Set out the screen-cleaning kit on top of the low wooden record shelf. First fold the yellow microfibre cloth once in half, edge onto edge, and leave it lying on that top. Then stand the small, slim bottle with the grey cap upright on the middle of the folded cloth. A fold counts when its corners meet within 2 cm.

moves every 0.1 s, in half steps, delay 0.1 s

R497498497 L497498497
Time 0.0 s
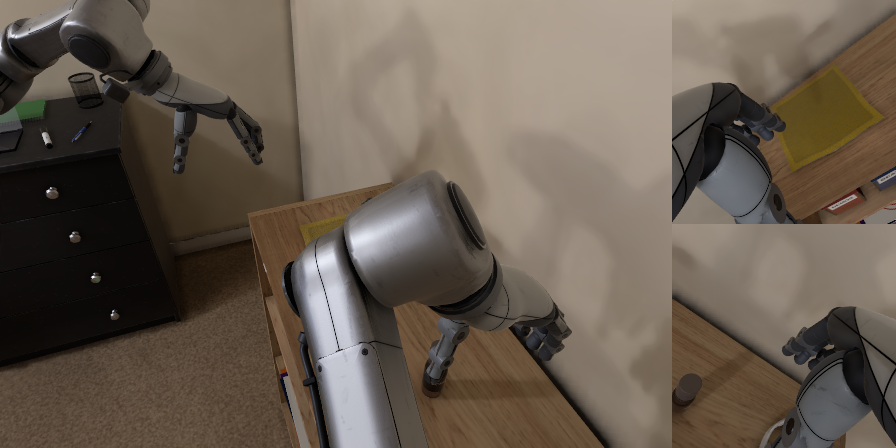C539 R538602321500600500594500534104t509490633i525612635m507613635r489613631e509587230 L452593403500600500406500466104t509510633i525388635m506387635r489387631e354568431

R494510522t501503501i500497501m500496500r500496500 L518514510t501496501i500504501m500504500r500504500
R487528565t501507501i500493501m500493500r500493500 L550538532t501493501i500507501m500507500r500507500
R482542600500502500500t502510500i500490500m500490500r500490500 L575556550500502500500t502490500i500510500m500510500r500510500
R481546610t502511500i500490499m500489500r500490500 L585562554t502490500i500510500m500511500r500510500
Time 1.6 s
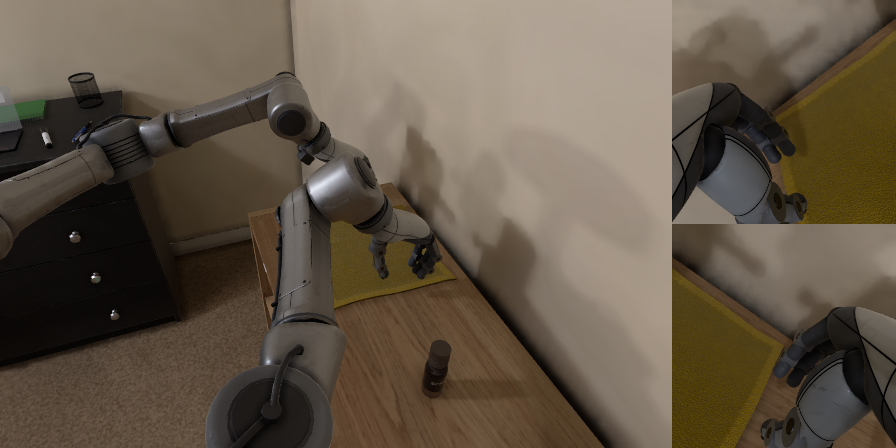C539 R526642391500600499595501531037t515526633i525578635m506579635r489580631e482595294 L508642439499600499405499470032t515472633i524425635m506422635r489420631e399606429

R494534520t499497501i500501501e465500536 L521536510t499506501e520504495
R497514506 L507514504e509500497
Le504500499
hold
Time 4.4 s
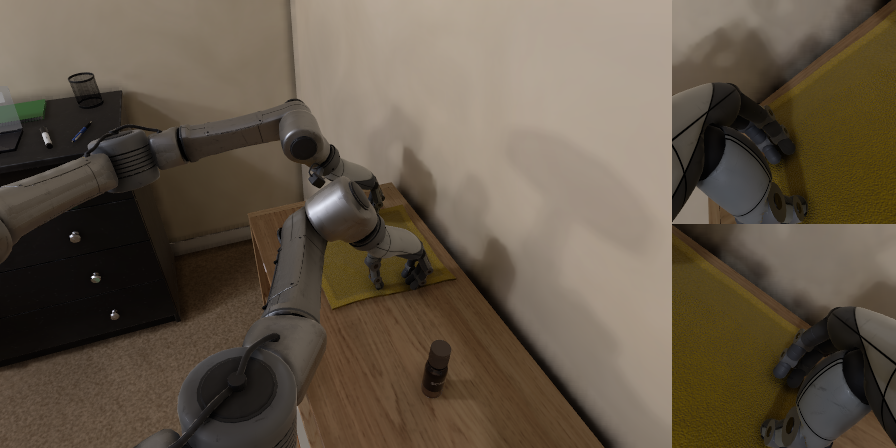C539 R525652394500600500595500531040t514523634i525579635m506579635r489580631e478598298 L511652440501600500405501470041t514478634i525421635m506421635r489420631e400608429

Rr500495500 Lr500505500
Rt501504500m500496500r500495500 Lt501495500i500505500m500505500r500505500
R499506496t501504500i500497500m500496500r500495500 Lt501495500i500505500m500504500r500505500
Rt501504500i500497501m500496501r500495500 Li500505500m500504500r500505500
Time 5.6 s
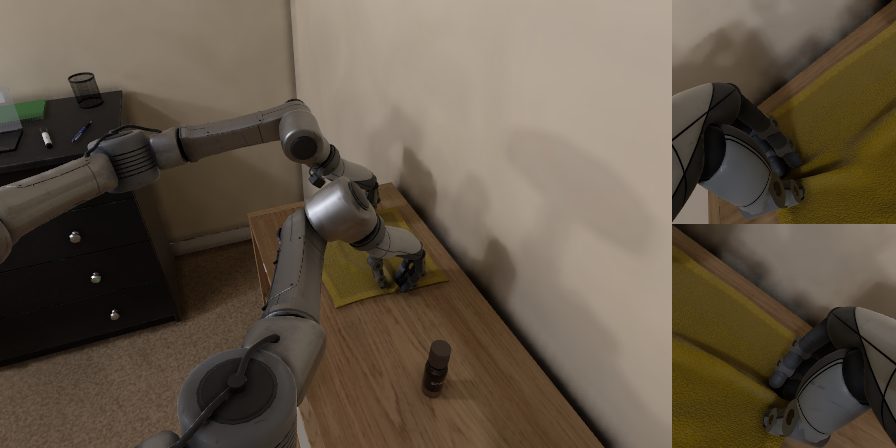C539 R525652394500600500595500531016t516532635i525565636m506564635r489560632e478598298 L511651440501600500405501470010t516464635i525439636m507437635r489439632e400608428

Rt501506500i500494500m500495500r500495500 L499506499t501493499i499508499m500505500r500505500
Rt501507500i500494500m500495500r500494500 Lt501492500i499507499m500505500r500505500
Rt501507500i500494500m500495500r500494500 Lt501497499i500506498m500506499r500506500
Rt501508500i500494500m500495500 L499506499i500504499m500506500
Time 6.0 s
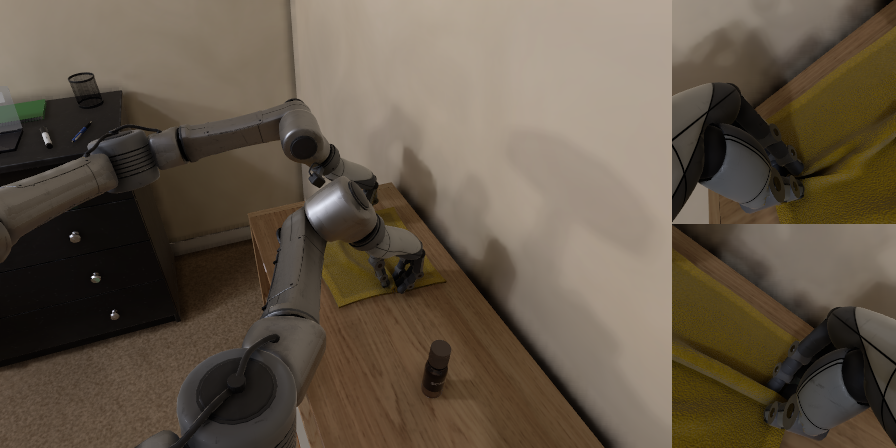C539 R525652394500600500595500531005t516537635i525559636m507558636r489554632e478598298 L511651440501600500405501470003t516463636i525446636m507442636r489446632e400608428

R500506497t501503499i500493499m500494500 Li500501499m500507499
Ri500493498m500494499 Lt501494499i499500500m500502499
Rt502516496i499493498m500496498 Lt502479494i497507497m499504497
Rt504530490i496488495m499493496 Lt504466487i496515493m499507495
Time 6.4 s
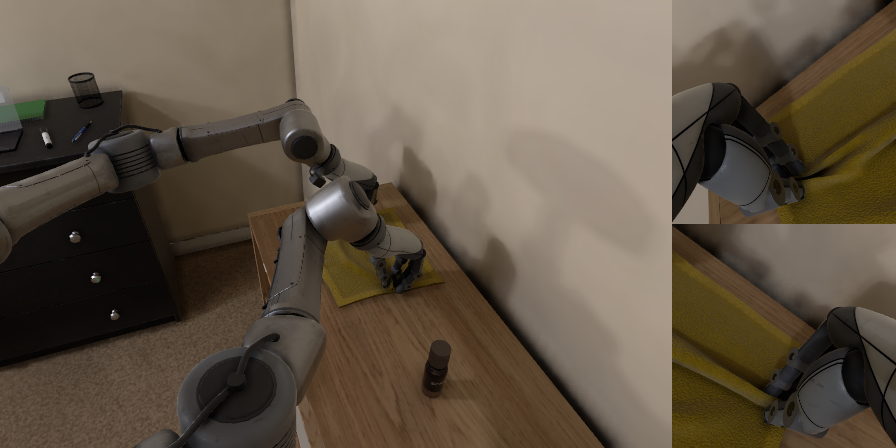C539 R526652394500600500595500531002t516536636i526554636m507555636r489551632e478598298 L511651440501600500405501470002t516463635i525446635m507444636r489448632e400608428

R499504496t506542481i494481491m499490494 Lt505459480i495520490m499511494
Rt506543479i494479489m499488493 L499504499t505460481
Rt506542479i495478489 L499504499t505461481i492516492
R499504496t506541480i494479490 Lt505463481i494519490
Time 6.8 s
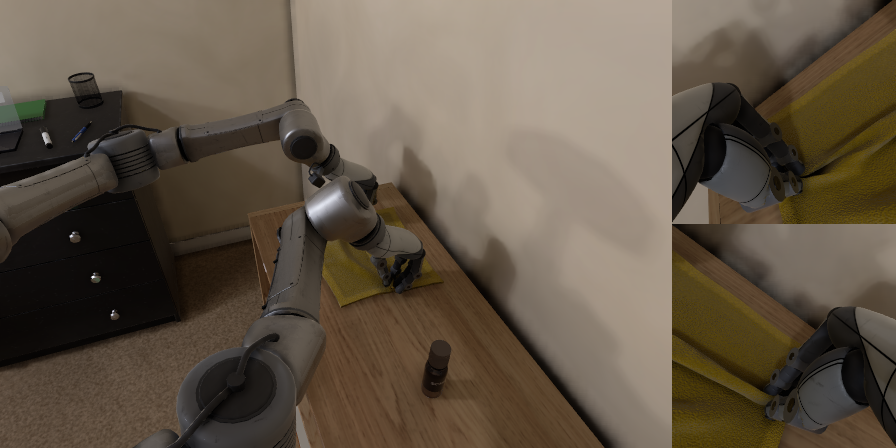C539 R525652394500600500595500531000t517540635i526554636m509556636r489551632e478598298 L511651440501600500405501470000t517459635i525446635m507443636r489448632e400608429

Rt505541480 Lt505463481i494521490m499513493
Rt505540480 Lt505463481
Rt505541479 Lt505463481
R499500496501500499500t505541479 L499502499t505463481e503494500
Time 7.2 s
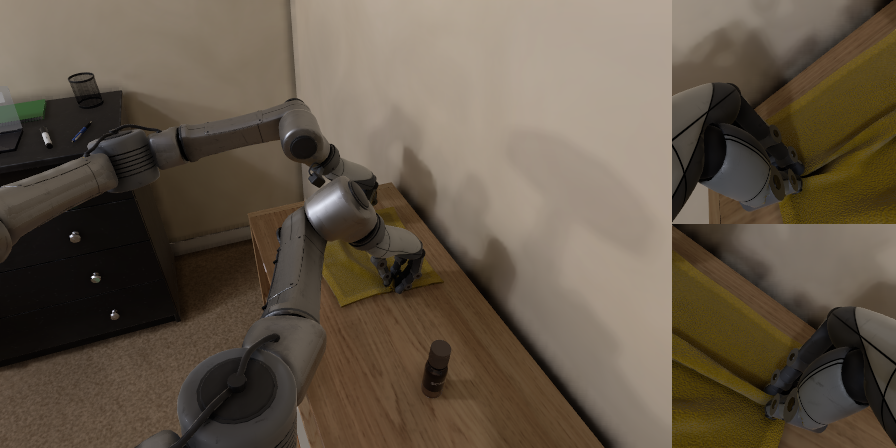C539 R525652394500600500595500531000t517540635i525555636m509557636r489551632e478598298 L511651440501600500405501470000t517458634i525447635m509443636r489448632e400608429

R500484494504500493500t506541479e513490490 L500486497503500494500t505463481m497514493
R502464493506502486500t505541479e522470485 L500468494506498486500t505463481
R502442490508502479500t505541479e527446479 L502444493508498479500t505464482
R503428489509500475500t505541479i494478489e526446481 L503430492509500475500t504465482
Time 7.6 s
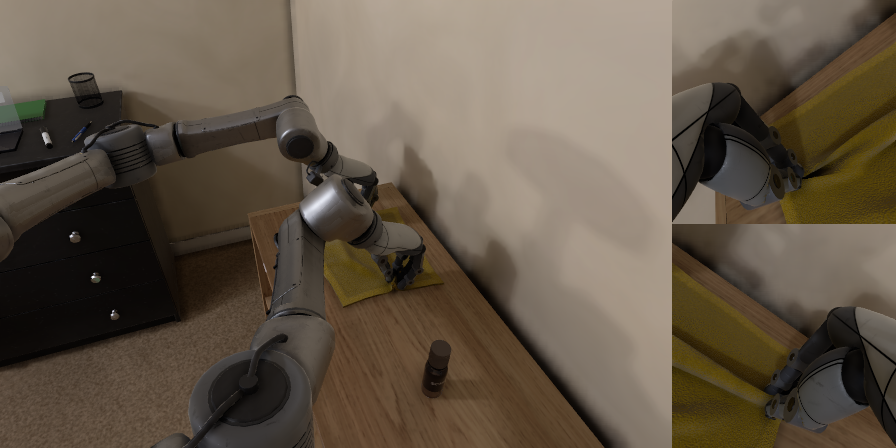C539 R526646394509599503595490530000t517541635i525555636m509557636r489551632e483592294 L512646440509600503405510469000t518456634i524450634m509442637r489448632e396606430

R512424486509500472500t505541479m497487493e520456481 L512422489509500472500t504465482
R523428486509500472500t505541479 L523426486511500471500t504465482
R530432488509500472500t505540480 L530432488509500472500t504465482
R531440487508500473500t505540480 L531440489508500473500t504465482
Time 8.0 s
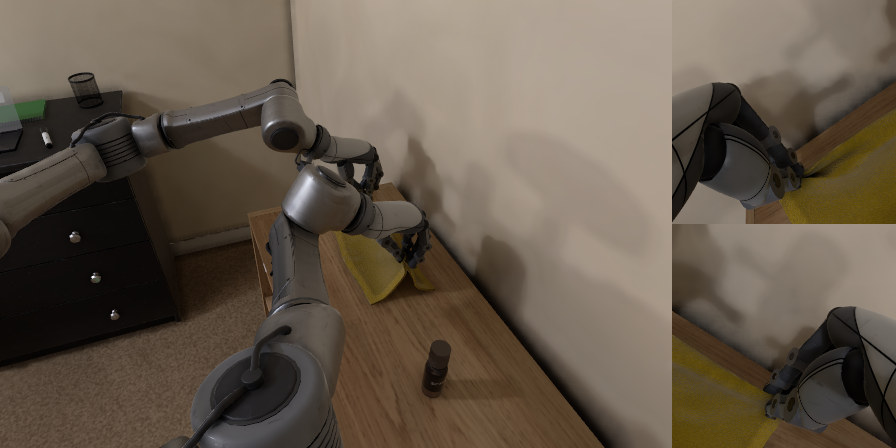C539 R532631392529595510591469529000t517541635i526555636m508557636r489551632e488584289 L517631438529595510409530471000t518455634i525449635m509441638r489448632e393603431

R526448489508500476500t505540480 L527448491508500476500t504465482
R520460492506500483500t505540480 L519458491506500480500t504465482i494520490
R509478495504500490500t505540480 L510476493t504465482
R503492494t505540480 Lt504465482
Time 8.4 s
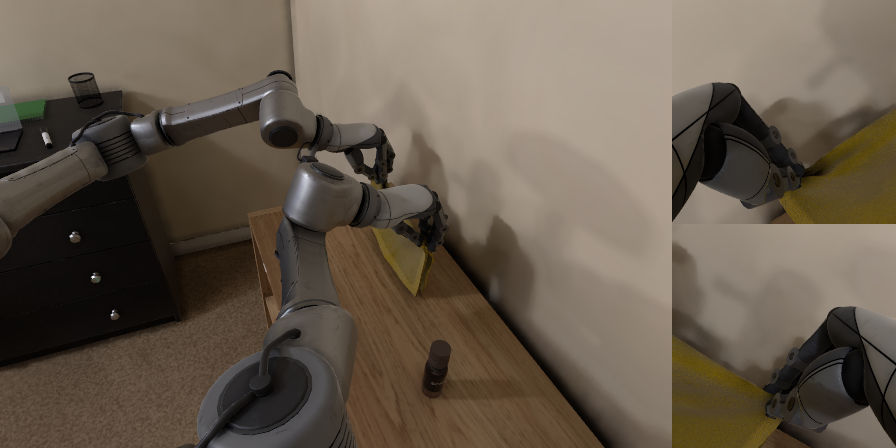C539 R536622391541590514586457527000t517541635i526555636m508557636r489551632e489581286 L522623437541590513414543472000t518455634i525449635m509441638r489448632e394603431

Rt505540480 L500498497501500499500t504465482m496517491
Rt505540480 Lt504465482
R497498497t505540480 Lt504467483m499510495
Rt505540480 Lt504468482m501503498
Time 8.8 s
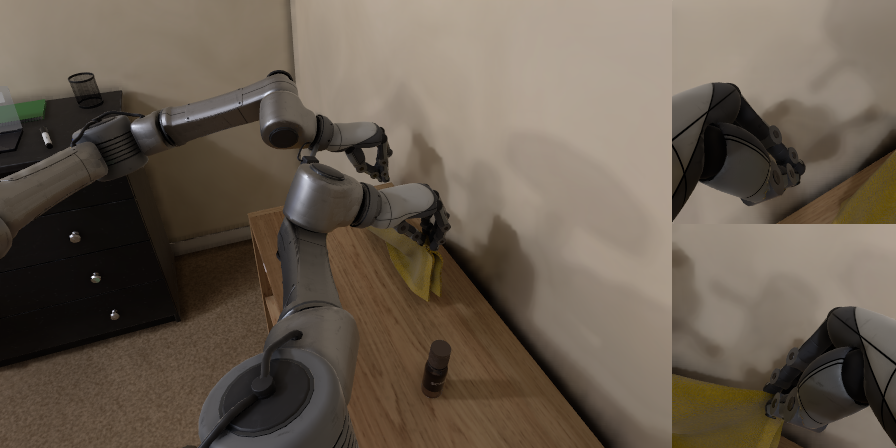C539 R537623391542590514586456527000t517541635i526555636m508557636r489551632e490581286 L522623437541590514414544472000t518452633i526447635m504455631r489450631e394603431

Rt505540480 Lt504469483m501502499
R497496494t505540480 L497498494t501490496i497506497m502494502r500495500
Rt505540480 Lt500492497i497505498
R497496494t505540480 Lt500493497m501495502
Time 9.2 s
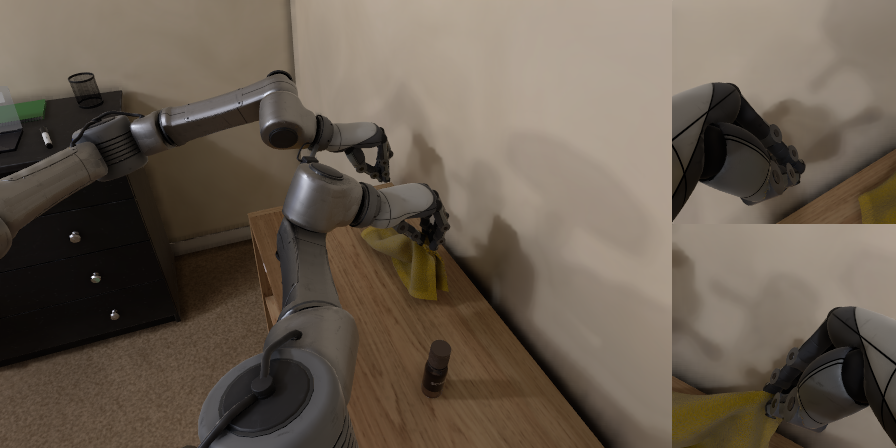C539 R536622390542590514586456527000t517541635i526555636m508557636r489551632e490581286 L522623437541590514414544472000t518451633i526444636m506451632r489446631e394603431

Rt505540480 Lt502477488i495517492m500502499
Rt505540480 Lt503484492i497513494m499500500
Rt505540480 Lt502490495i497509496m500498501
Rt505540480 Lt500499499i498504498m500496502
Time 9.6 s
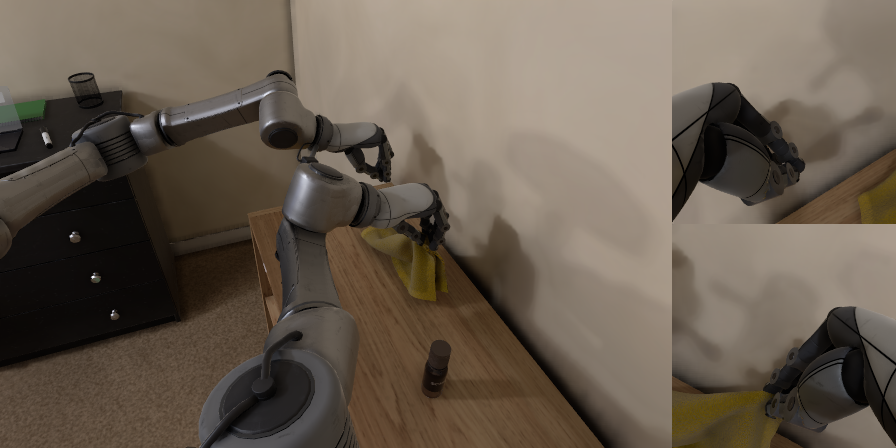C539 R536622390542590514586456527000t517541635i526555636m508557636r489551632e490581286 L522623437541590514414544472000t519450632i527444636m505451632r489445631e394603431

Rt505540480 Lt499503500i498502499m501495503
Rt505540480 Lm500495503
Rt505540480 Lt500502500
Rt505540480
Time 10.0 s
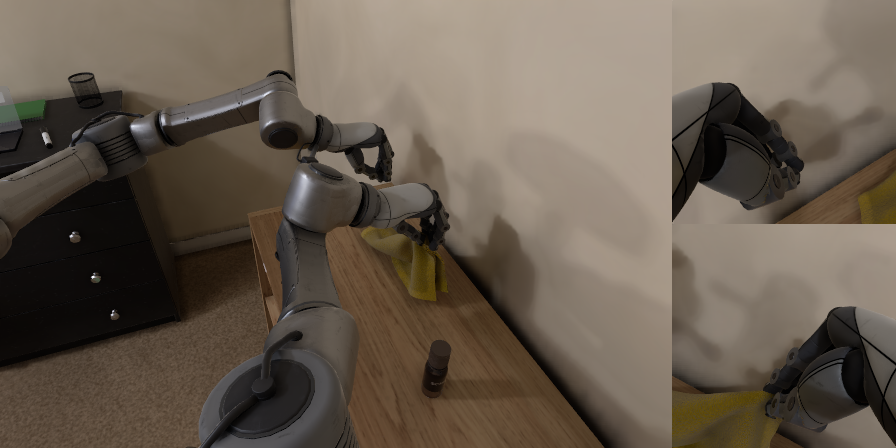C539 R536622390542590514586456527000t517541635i526555636m508557636r489551632e490581286 L522623437541590514414544472000t518453632i526443636m506450633r489445631e394603431

Rt505540480 Li500502500
R496492498t505540480 L497496497496500501500t500502500i500500501m500495502r500498501
R491474503t505540480 L490488498484500501500t497515502i502487503m500489502r500488502
R489456508t505540480e485476519 L482480501473500498500t494534502i502468502m501470503r500469502
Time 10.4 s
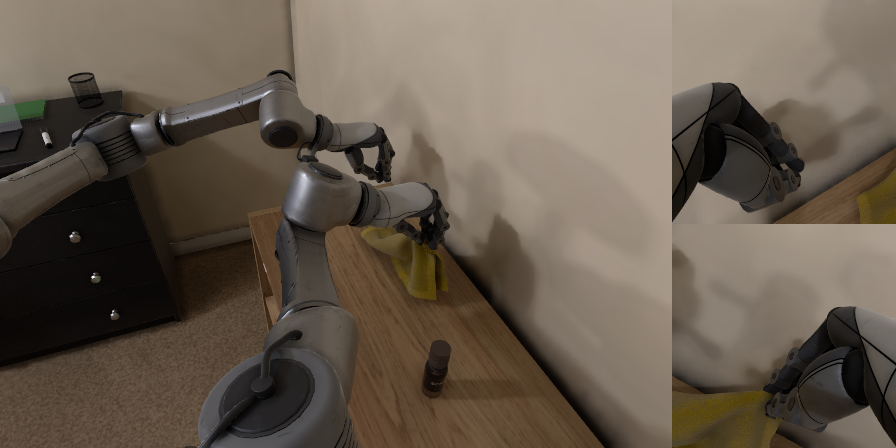C539 R536621391541590514586456527000t517542635i526555636m508557636r489551632e489580286 L521622437541591509414542470000t517458633i526441637m506443636r489441632e393603431

R486444511t505540480e483466519 L474476502465498498500t493541500i500459499m500461500r500465500
R484440512t505540480e481470521 L473476504462498498500i500470499m500470499r500469498
R484442512t505540480e480478522 L474478502463500499500i498483497m500484498
R484440512t505540480e478476524 L477474502463500499500i498494498m500492499
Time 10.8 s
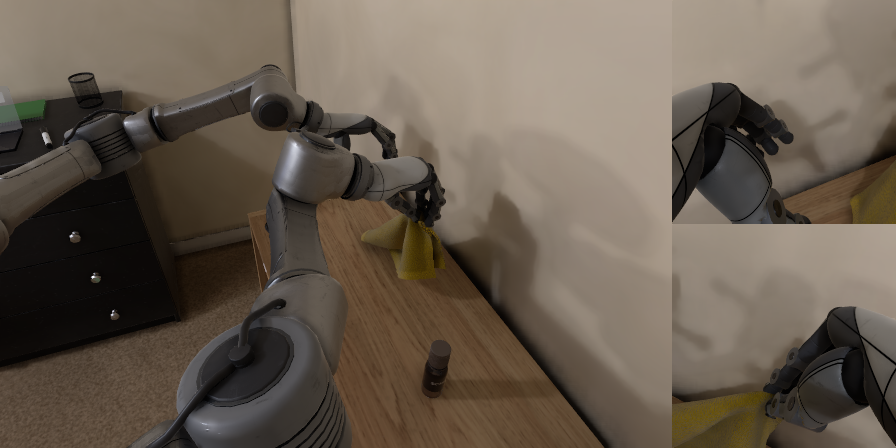C539 R533609394541590514586456527000t517542635i526555636m508557636r489551632e486573289 L516618437542590486415534460077t511497633i527403638m506405636r489403632e389603432

R483440511t505540480e478474521 L477478499462500498500t500501500
R483440508t505540480e480476517 L476478495462500498500
R484440504t505540480e481474515 L478482491463500499500t500499501i500500499
R486442500t505540480e483472511 L482482487463500499500
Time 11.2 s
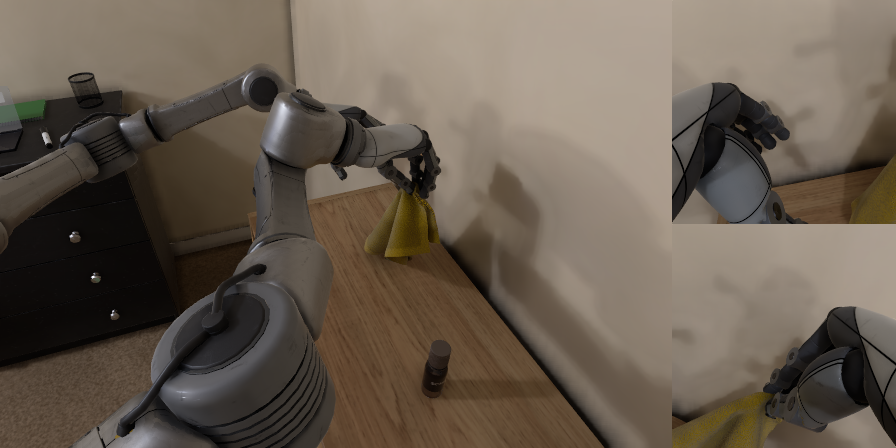C539 R530598397541590514586456527000t517542635i526555636m508557636r489551632e483567292 L512613436543582463415523452082t511498633i525400636m506400635r489401631e387605432

R486440500t505540480 L482484484462498501500
R484440498t505540480 L481484483460498499500
R483440497t505540480 L482486481462500498500
R483442497t505540480 L483488483465500498500
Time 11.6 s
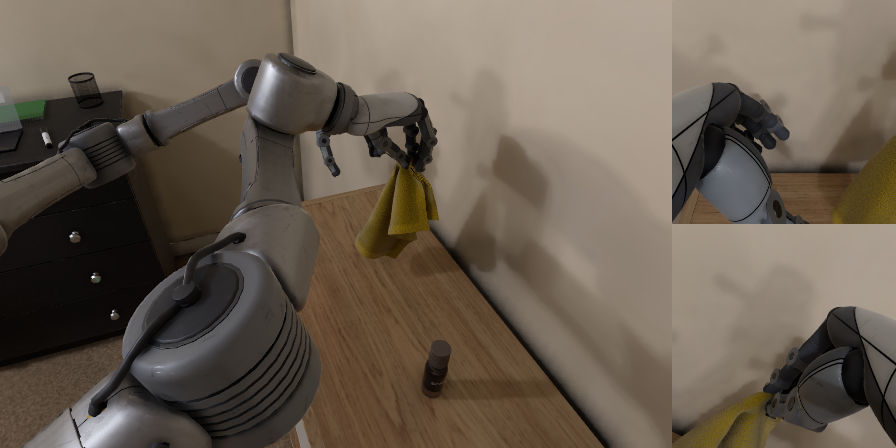C539 R527586397542590514586456527000t517542635i526555636m508557636r489551632e481561293 L508610432544569442416509447081t511497634i525401635m506400635r489401631e385608432

R487448498t505540480 L486488483469500499500
R490460498t505540480 L486490486475500499500
R493478496t505540480 L492492491486500500500
Rt505540480
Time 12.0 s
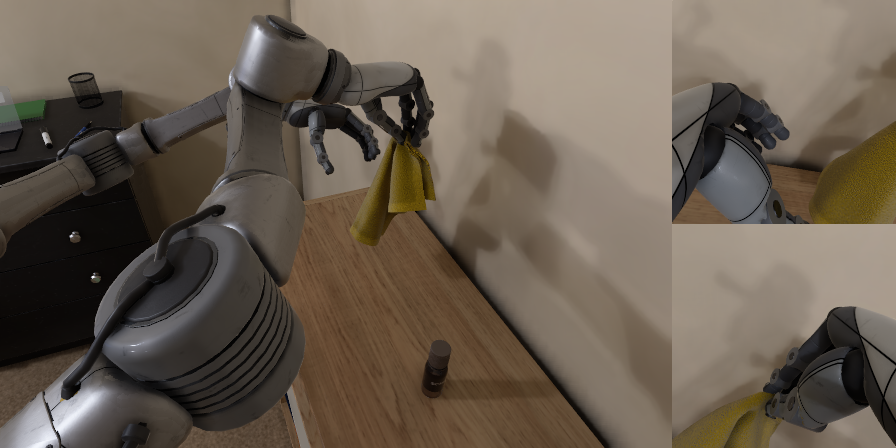C539 R525578398541590514586456527000t517542635i526555636m508557636r489551632e479557293 L506608430544557431416500446081t511497634i525401635m506400635r489401631e384611431

Rt505540480
R499498496t505540480
Rt505540480
Rt505540480
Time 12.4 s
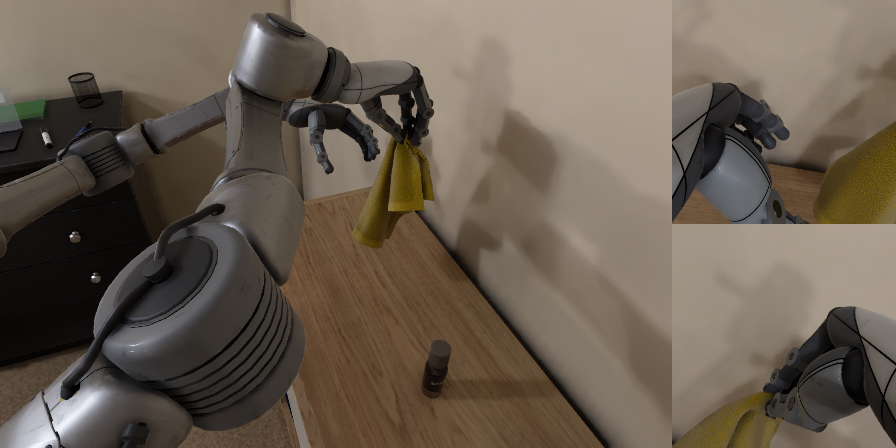C539 R525578397542590514586456527000t517542635i526555636m508557636r489551632e479557293 L506608430544557431416500446081t511497634i525401635m506400635r489401631e384611431

Rt505540480
Rt505540480
Rt505540480
Rt505540480
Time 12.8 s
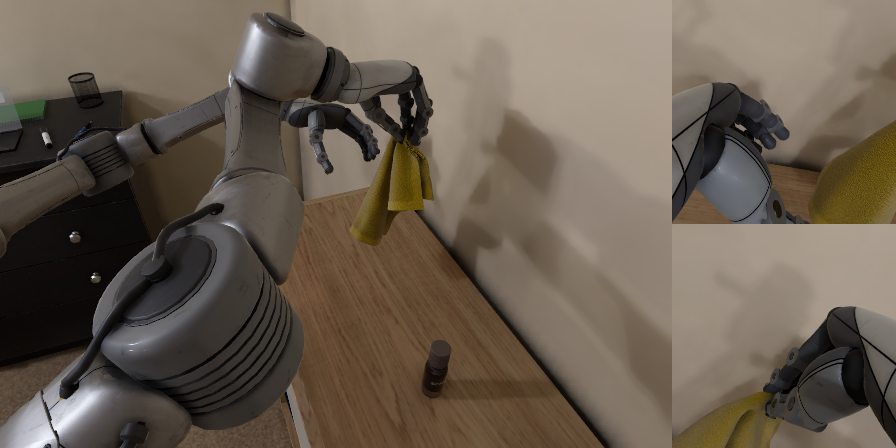C539 R525578397542590514586456527000t517542635i526555636m508557636r489551632e479557293 L506608430544557431416500446081t511497634i525401635m506400635r489401631e384611431

Rt505540480
Rt505540480
Rt505540480
Rt505540480
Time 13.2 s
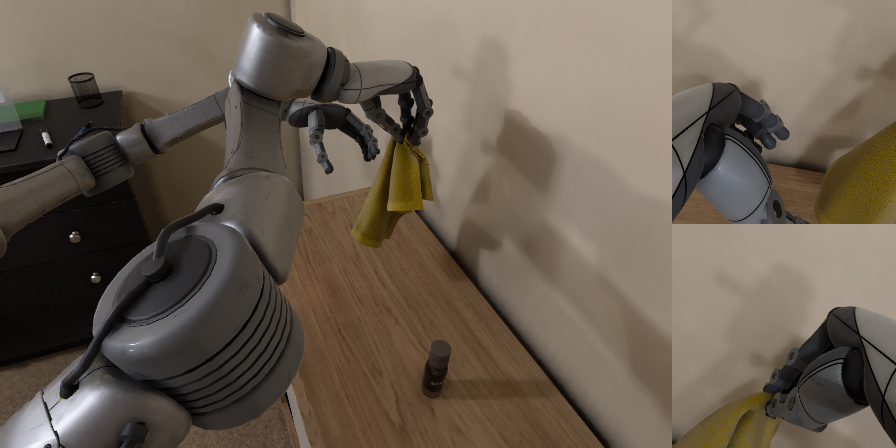C539 R525578397542590514586456527000t517542635i526555636m508557636r489551632e479557293 L506608430544557431416500446081t511497634i525401635m506400635r489401631e384611431

Rt505540480
Rt505540480
Rt505540480
Rt505540480
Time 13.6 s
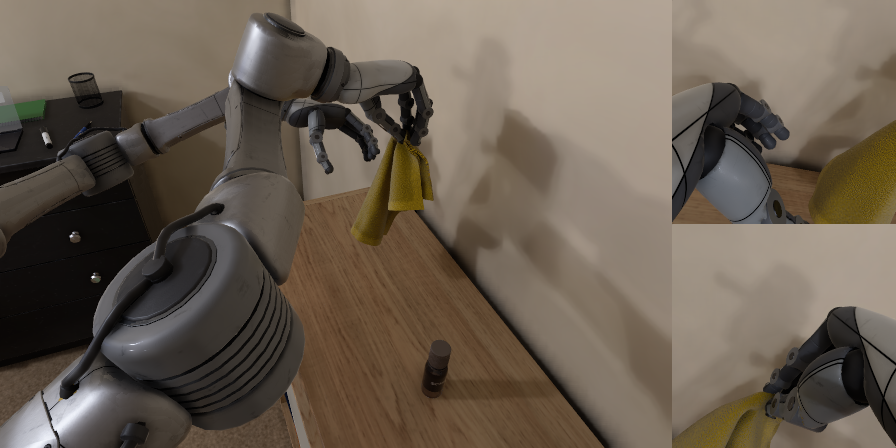C539 R525578397542590514586456527000t517542635i526555636m508557636r489551632e479557293 L506608430544557431416500446081t511497634i525401635m506400635r489401631e384611431

Rt505540480
Rt505540480
Rt505540480
Rt505540480
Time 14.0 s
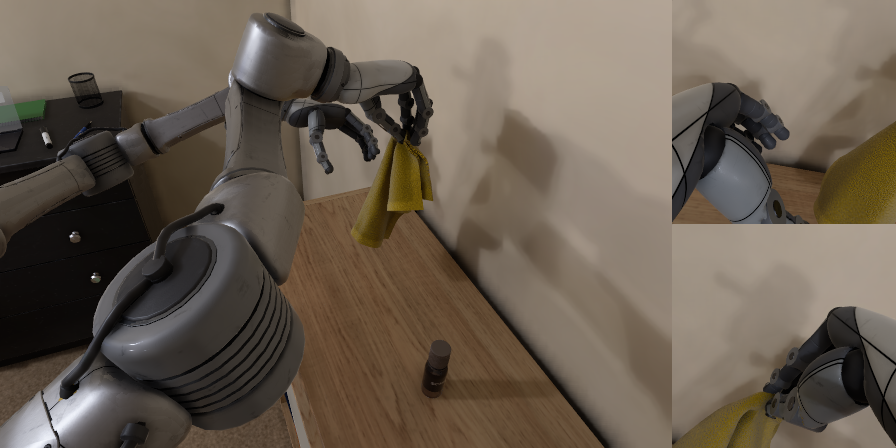C539 R525578397542590514586456527000t517542635i526555636m508557636r489551632e479557293 L506608430544557431416500446081t511497634i525401635m506400635r489401631e384611431

Rt505540480
Rt505540480
Rt505540480
Rt505540480
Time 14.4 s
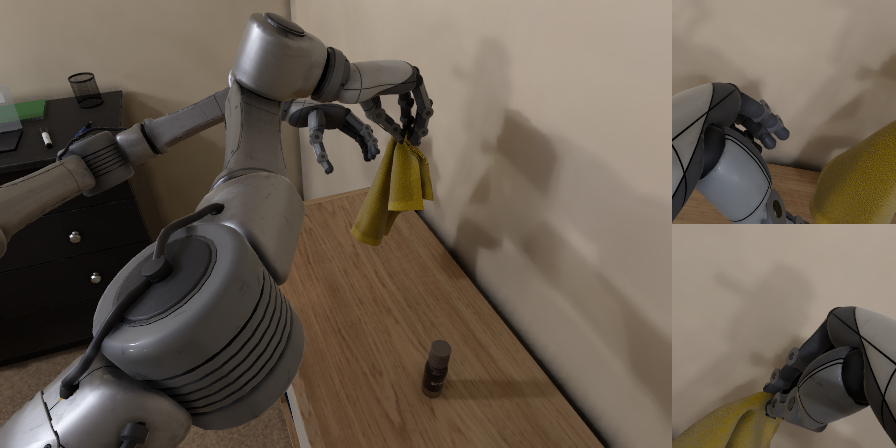C539 R525578397542590514586456527000t517542635i526555636m508557636r489551632e479557293 L506608430544557431416500446081t511497634i525401635m506400635r489401631e384611431

Rt505540480
Rt505540480
Rt505540480
Rt505540480
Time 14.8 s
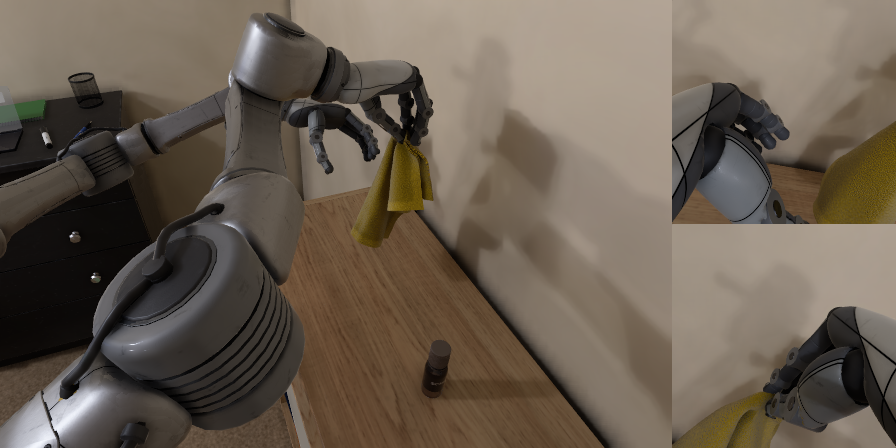C539 R525578397542590514586456527000t517542635i526555636m508557636r489551632e479557293 L506608430544557431416500446081t511497634i525401635m506400635r489401631e384611431

R499498496t505540480 Li500501500m501501500r500501500
R501514501t505540480 L494500500507502502500t501496500i500504500m501504500r500504500
R505536509t505540480e491522517 L487504504517504503500t501493500i500508500m500508500r500508500
R507558507t505540480e497532514 L483508505525506503500t502490500i500510500m500510500r500510500
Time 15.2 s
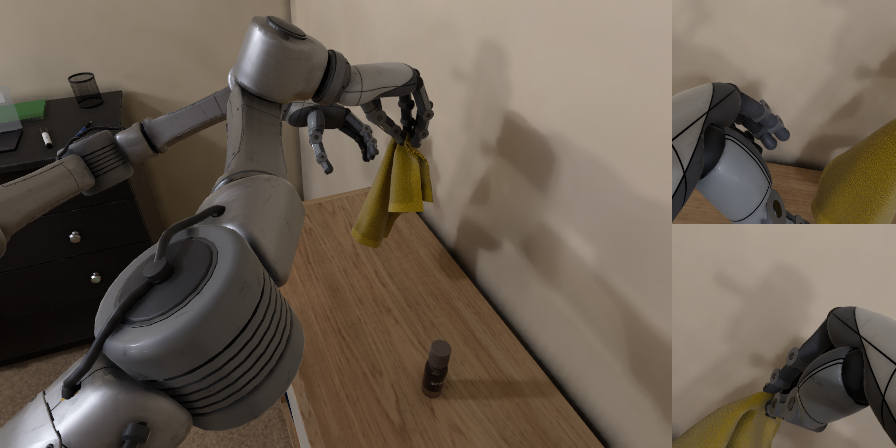C539 R526581398542590514586456527000t517542635i526555636m508557636r489551632e478559294 L505609430542562434415502447073t511494634i525405635m507404635r489405631e383610432

R507568502500498500500t505540480 L481512507531508504500t502490500i500511500m500511500r500511500
R505572482t505540480 L483516502532508505500t502490500i500511500m500511500r500511500
R504566463500496500500t505540480 L487516498530508505500t501491500i500505500m500505500r500505500
R503564451t505540480 L492516494527508505500t500497500i500505500m500505500r500504500
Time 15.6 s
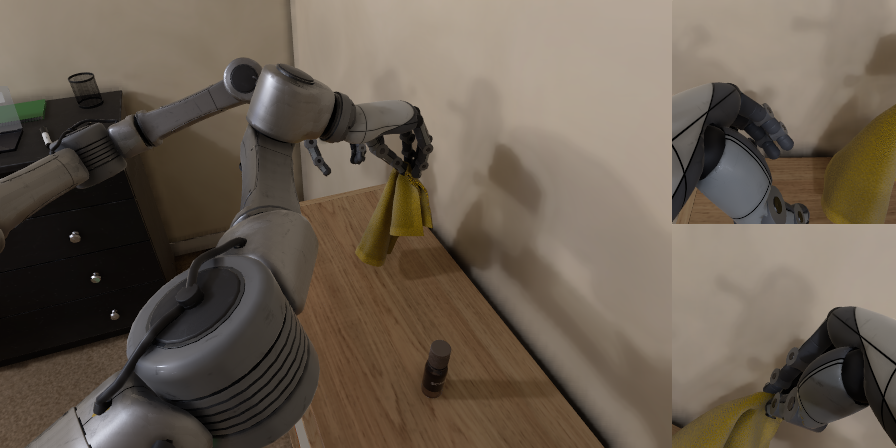C539 R527596396541590514585456528000t517542635i526555636m508557636r489551632e484566291 L502613432537576446412510453049t513482634i525417636m507417636r489417631e381607433

R503562448500496500500t505540480e542528454 L492516494527506505500t500498500
R498562449500494500500t505540480e539526454 L492518494525506503500t500496499i500504499m500503499
R497560450500492500500t505540480 L493520490523506503500t500501500i500501500m500501500
R495564449500490500500t505540480 L496520487521506505500t500499500i500499500
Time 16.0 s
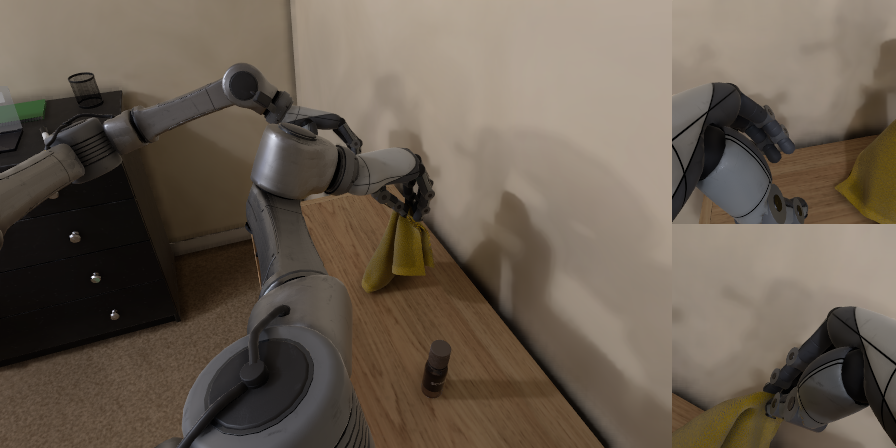C539 R527609386541590516584456532000t517542635i526555636m508557636r489551632e493571280 L500618432533585459410515459042t514479634i525421635m507420635r489419631e379605433

R497564448500490497500t505540480 L499520484520504503500
R496562446500490497500t505540480e531536448 L500520483520504503500
R494562448501490499500t505540480e528534448 L499520482518504502500
R493562449500488500500t505540480e525534448 L498520483518504502500
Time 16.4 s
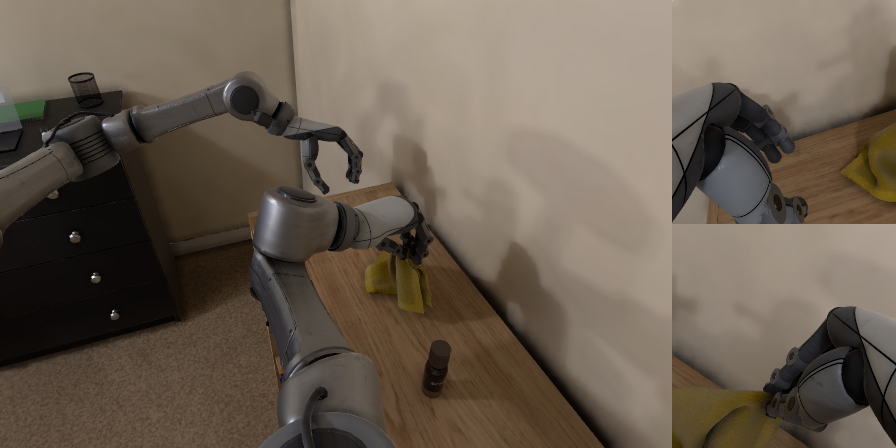C539 R527622376542589520580454538000t517542635i526555636m508557636r489551632e500579268 L501623429530591470408518465043t514479634i525419635m507420636r489419631e379604433

R493562452500488500500t505540480e521536452 L498520483517506503500
R494556456500490500500t505540480e518534458 L499520484517504503500
R497544462500492500500t505540480 L500514486514504503500
R496526476t505540480 L499508490
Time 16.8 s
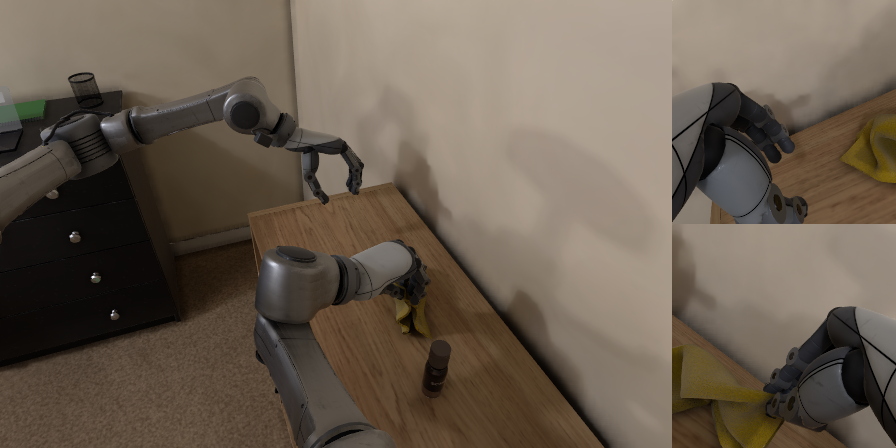C539 R526634368541588523577453543000t517542635i526555636m508557636r489551632e504585258 L500627427527594480407520470043t514479634i525419635m507420636r489419631e378603434

R497510489500498500500t505540480 L499500496503500500500
Rt505540480
R499498499t505540480
Rt505540480
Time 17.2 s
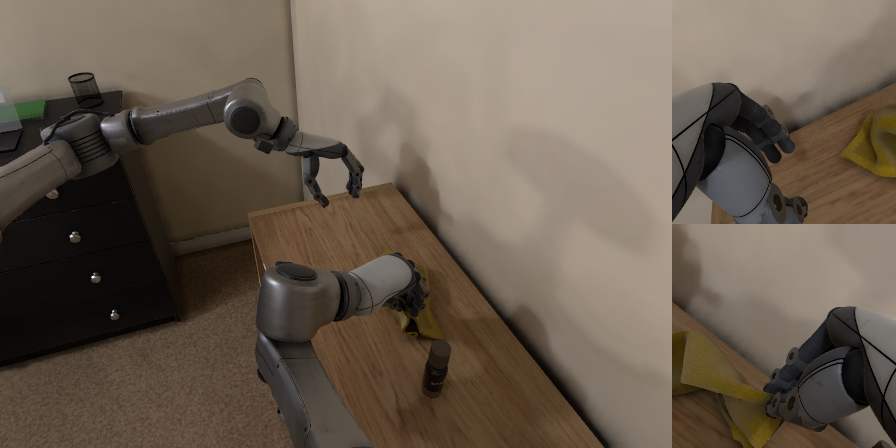C539 R526636367541588523577453544000t517542635i526556636m508557636r489551632e504586257 L500628427527594481407521470043t514479634i525419635m507420636r489419631e378603434

Rt505540480
R500496497t505540480 L499498496
Rt505540480
R500498497t505540480
R500498497t505540480
Rt505540480
Rt505540480
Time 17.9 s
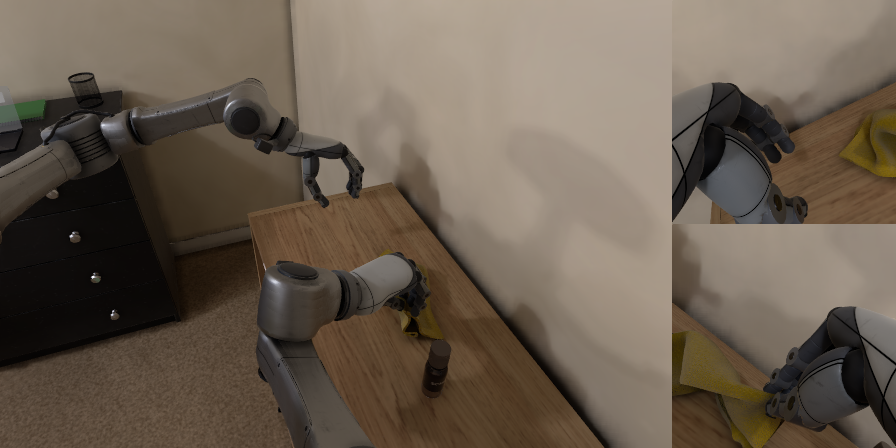C539 R526635367540588523577453544000t517542635i526556636m508557636r489551632e504586257 L500628427527594481407521470043t514479634i525419635m507420636r489419631e378603434

R502494496501496499500t505540480 L502498487501496501500t500498500i500503500m500502500r500502500
R510486493503488500500t505540480 L508504465504482502500t500495500
R519478491504480504500t505540480 L514508442504468502500t500500501i500501500m500501500r500501500e528498498
R520474489506476506500t505540480 L518510433506462500500t500497500i500502500m500502500r500501500
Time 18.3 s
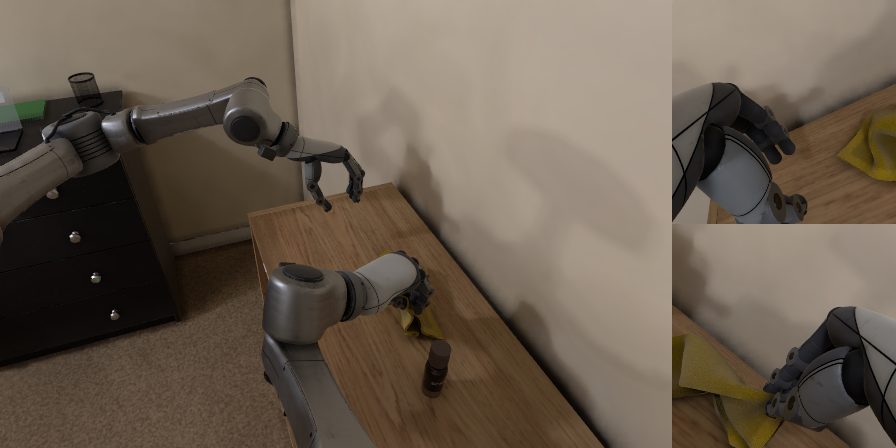C539 R528633366538588527574453549000t517542635i526556636m508557636r489551632e506585253 L502629421528595486411520460038t514476634i525422635m507422635r489421631e381602433

R520474489507476504500t505540480 L518508433506460500500t500501500i499500500m500501500
R520476492507476504500t505540480 L520510437506460500500i500501500m500500499
R521476493506476503500t505540480e506486463 L521512438506460500500t500501500i500499500m500499500
R520478492506478503500t505540480e505486468 L525516437506462503500
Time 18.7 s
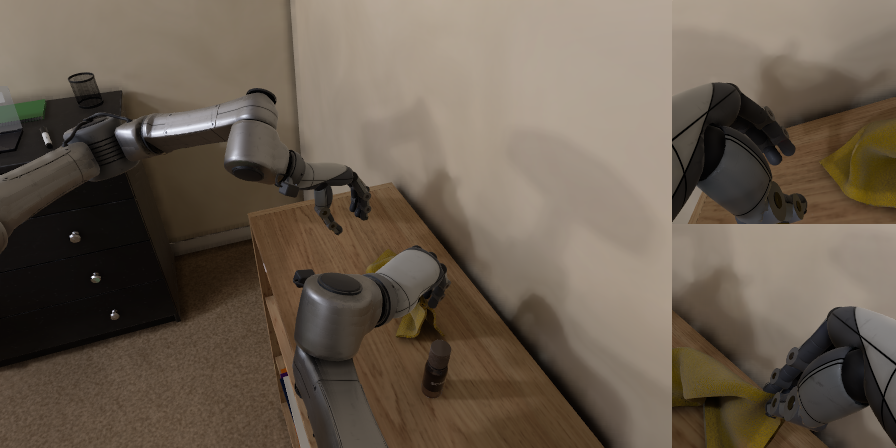C539 R532629366530588536566453559000t517542635i526556636m508557636r489551632e507583244 L507632409531595498426522437039t514477634i525422635m507422635r489421631e393605431

R520480492506480503500t505540480e505496470 L527518436506462503500e601530464
R521484491504480504500t505539480 L527520436507462502500
R520486492504480504500t505539480 L527522438507462502500e603516454
R519480493506482503500t505540480 L527516444504466502500e594492454
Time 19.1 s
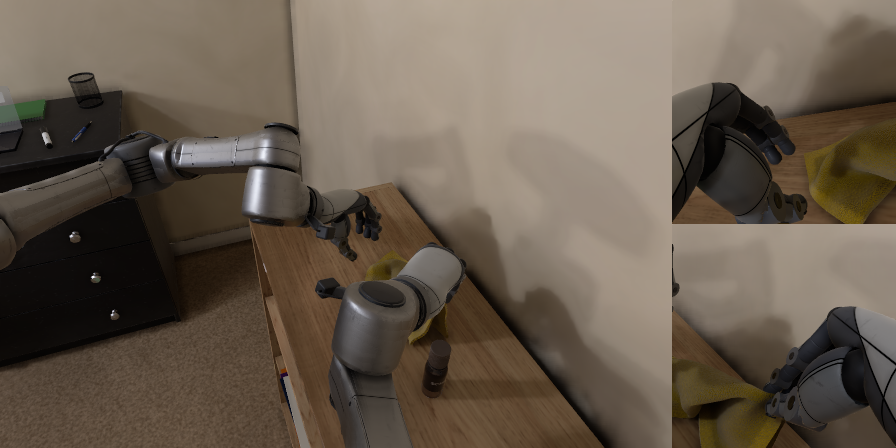C539 R536625365522588542558453567000t517542635i526556636m508557636r489551632e508581238 L512636398529595509445525420039t514477634i525422635m507422635r489421631e413609423

R511488492504486502500t505540480 L519514457504472502500e576488461
R506492494t505539480 L509508475e544490477
R500496497501498501500t505539480 L500500492501496501500e517494492
Rt505539480 Le504502496
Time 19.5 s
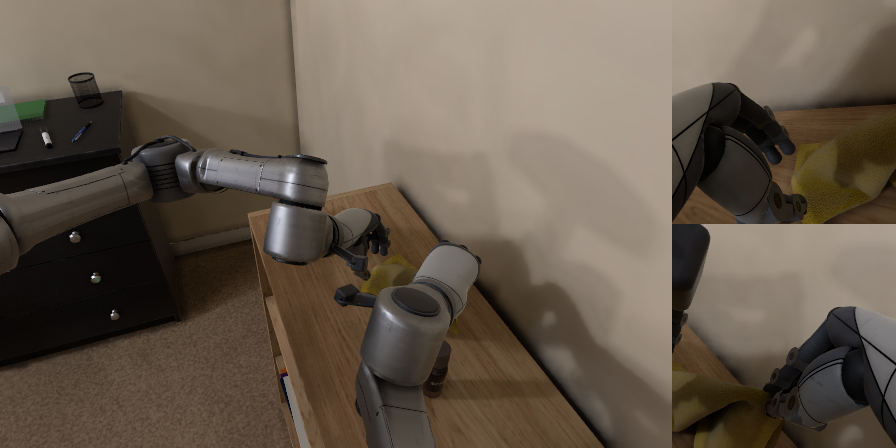C539 R538624364518587545555453569000t517542635i526556636m508557636r489551632e508581235 L515638392527595515456526414039t514477634i525422635m507422635r489421631e423607419

Rt505540480
Rt505540480
Rt505539480
Rt505539480
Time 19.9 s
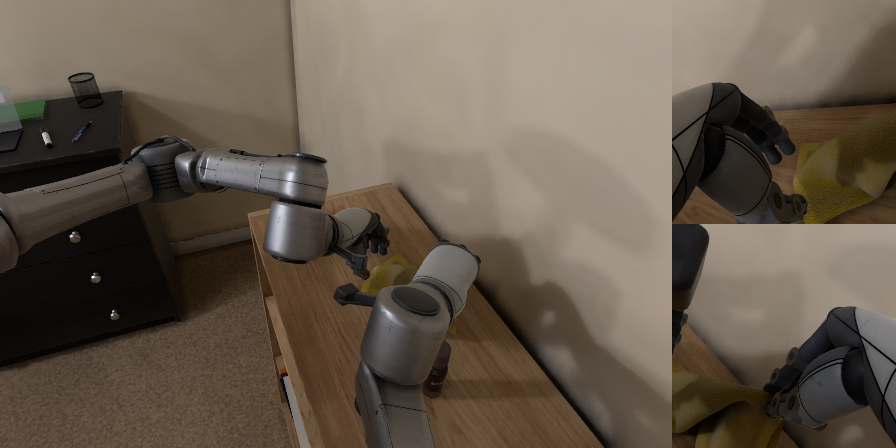C539 R538624364518587545555453569000t517542635i526556636m508557636r489551632e508581235 L515638392527595514455526414039t514477634i525422635m507422635r489421631e423607418

Rt505539480 L499498499
Rt505540480
Rt505540480
Rt505539480
Rt505539480
Rt505539480 L499500499
Rt505540480 L497508497492500497500e496496504
Rt505540480 L494518494482500495500e486494511
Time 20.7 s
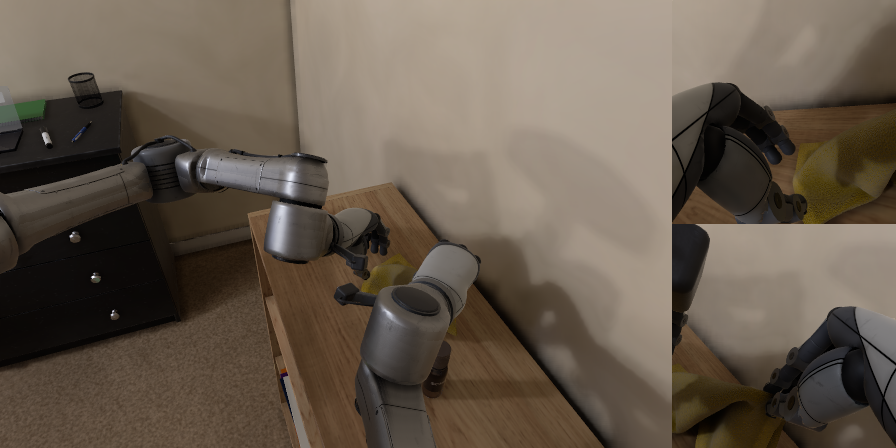C539 R538624364518587545555453569000t517542635i526556636m508557636r489551632e508581235 L515639392527595514455525414039t514477634i525422635m507422635r489421631e422607419

Rt505539480 L492524494476500495500e480504511
Rt505539480 L492528494473500495500
Rt505539480 L494528494479500495500
Rt505540480 L497526494486500497500
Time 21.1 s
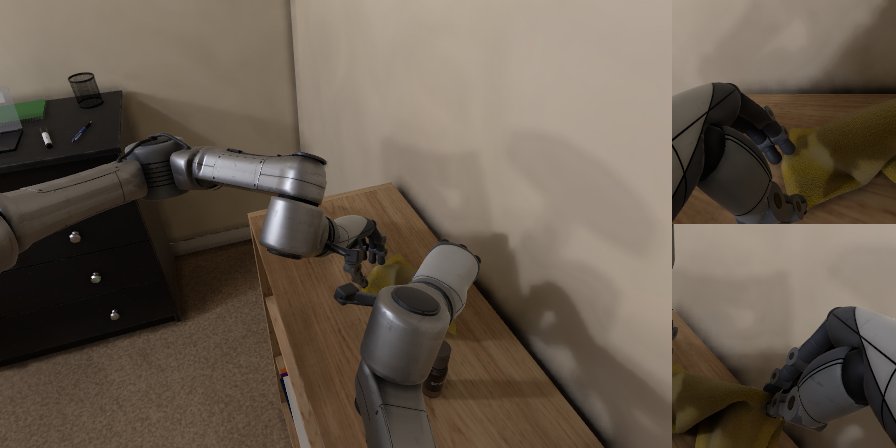C539 R538624364518587545555453569000t517542635i526556636m508557636r489551632e508581235 L514644391530595498456512411039t514477634i525422635m507422635r489421631e417609421

Rt505540480 L499516493
Rt505539480
Rt505539480 L499498496
Rt505539480
